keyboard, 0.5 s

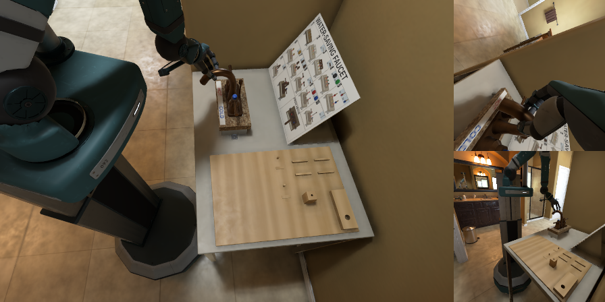R -31 548 587, 49 87 -2, 3 0 100, 20, tips 15 27 124, 24 61 125, 6 64 124. Base. Camera 772, 2 88 47, 100 -2 0

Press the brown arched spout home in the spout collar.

> a2 r3 x15
